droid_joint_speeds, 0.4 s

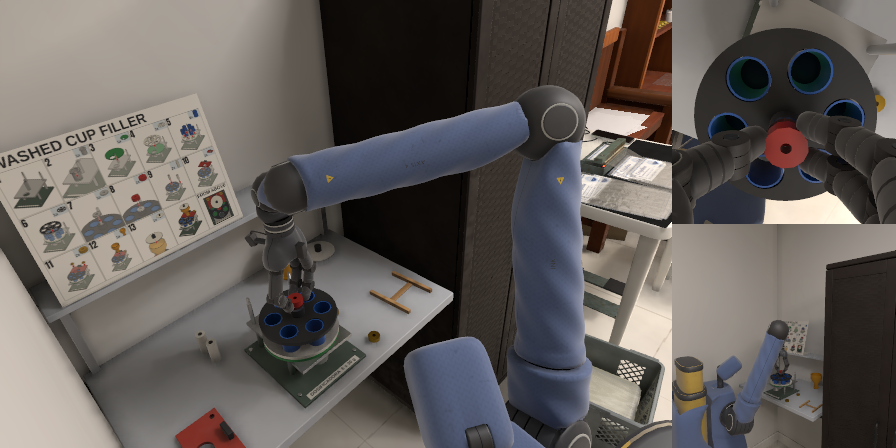R joints 164 17 -123 109 -62 64 -121, 546 -13 187, 0 0 -100, 47 -88 0, 21, tips 0 -23 176, 15 19 178, -15 22 178. Torso joints 227. Base. Camera -143 290 838, 71 -45 -54, -58 -81 -10

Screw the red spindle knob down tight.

[-0.18, 0.07, 0.25, -0.04, -0.35, -0.09, 1.80, 0.96, 0.000, 0.003, -0.003, 0.000, -0.006, -0.001, 0.000, -0.003, -0.002, 0.001, 0.000, 0.000, 0.000]
